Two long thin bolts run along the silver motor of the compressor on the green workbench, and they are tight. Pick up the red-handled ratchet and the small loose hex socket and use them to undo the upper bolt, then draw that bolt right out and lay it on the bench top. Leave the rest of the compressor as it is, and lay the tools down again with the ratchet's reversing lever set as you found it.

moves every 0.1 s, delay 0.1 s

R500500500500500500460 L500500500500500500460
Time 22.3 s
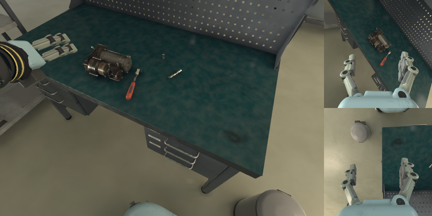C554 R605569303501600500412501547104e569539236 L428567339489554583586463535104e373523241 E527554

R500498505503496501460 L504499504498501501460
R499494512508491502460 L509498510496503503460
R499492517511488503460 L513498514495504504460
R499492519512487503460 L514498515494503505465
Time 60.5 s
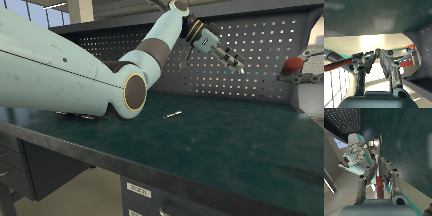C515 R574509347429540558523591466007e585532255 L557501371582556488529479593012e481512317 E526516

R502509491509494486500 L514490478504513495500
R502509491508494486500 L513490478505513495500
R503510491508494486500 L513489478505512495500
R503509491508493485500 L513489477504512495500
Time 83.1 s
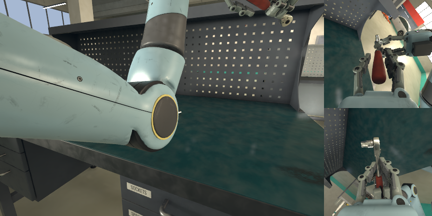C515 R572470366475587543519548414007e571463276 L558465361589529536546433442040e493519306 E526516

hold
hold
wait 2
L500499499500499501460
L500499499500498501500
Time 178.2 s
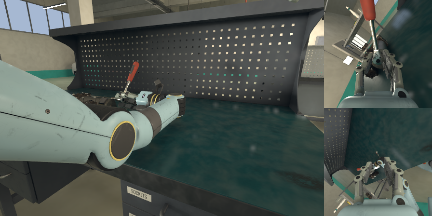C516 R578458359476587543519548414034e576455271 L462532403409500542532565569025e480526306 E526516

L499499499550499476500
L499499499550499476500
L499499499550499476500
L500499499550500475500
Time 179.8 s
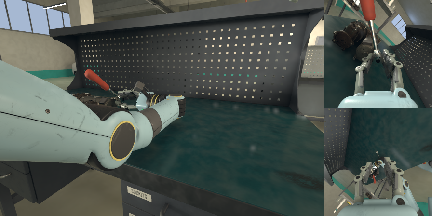C516 R578458359476587543519548414034e576455271 L462532403409500542537451579025e480527306 E526516

L500499499450500524500
L500499500450500524500
L500499500450500524500
L500499500450500524500
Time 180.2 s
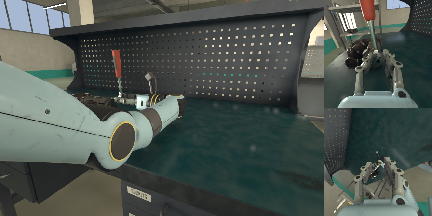C516 R578458359476587543519548414034e576455271 L462532403409500542540532586025e480526306 E526516

L500499499450500524500
L500499499450500524500
L500499499457501520500
L500499500492500504500
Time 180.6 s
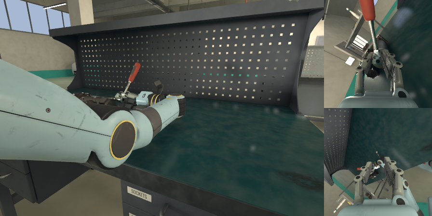C516 R578458359476587543519548414034e576455271 L462532403409500542517591537025e480527306 E526516

L500499500529500486500
L500499500547500477500
L500499499550500475500
L500499499551500476500
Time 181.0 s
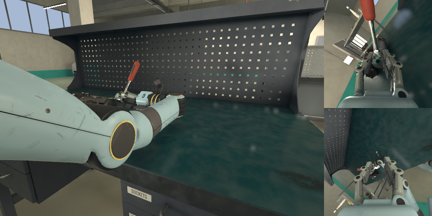C516 R578458359476587543519548414034e576455271 L462532403409500542532565569025e480526306 E526516

L500499500551500476500
L500499500550500476500
L499499500550500476500
L500499500550500476500
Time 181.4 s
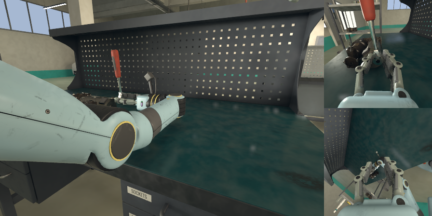C516 R578458359476587543519548414034e576455271 L462532403409500542542487590025e480527306 E526516

L500499500550500476500
L500499500550500476500
L500499500550500476500
L500498500550500476500
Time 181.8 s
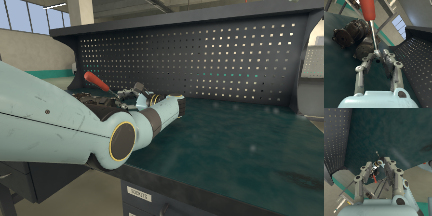C516 R578458359476587543519548414034e576455271 L462532403409500542524418551025e480527306 E526516

L500498499546500478500
L500498499529500486500
hold
hold
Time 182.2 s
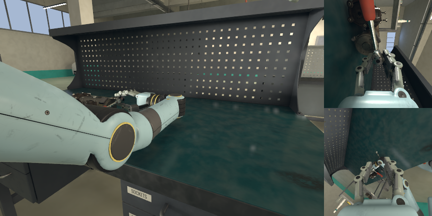C516 R578459359476587543519548414034e576455271 L462532402409500543500400500025e480527306 E526516

hold
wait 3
L500497499
hold
hold
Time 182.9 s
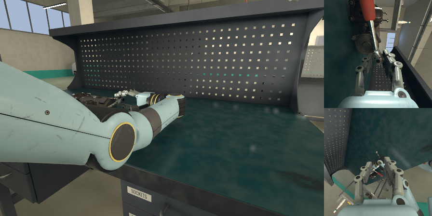C516 R578459359476587543519548414034e576455271 L462532403410501543500400501025e480527306 E526516

L499497499493500504500
L498497499484500508500
L498498499471500515500
L498498499460500521500
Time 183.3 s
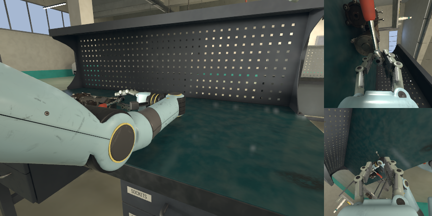C516 R578459359476587543519548414034e576455271 L462532402410501543510404525025e480527306 E526516

L498498499454500524500
L499498500452500524500
L499498500452500524500
L498498500452501524500
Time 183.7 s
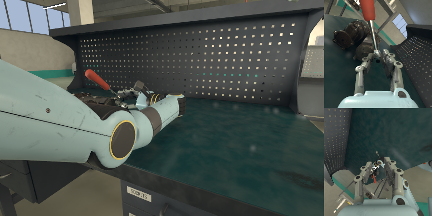C516 R578458359476587543519548414034e576455271 L462532403409501542536450579025e480526307 E526516

L498498499452501524500
L498498499452501523500
L498498500452501523500
L498498500453501523500
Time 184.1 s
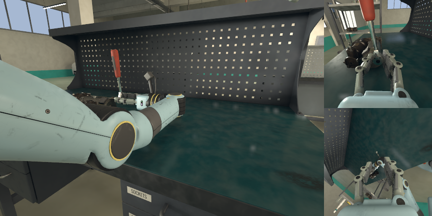C516 R578459359476587543519548414034e576455271 L462532402409501542541528587025e480526306 E526516

L498498499453501523500
L498498499452501523500
L498498499452500524500
L498498499456500522500
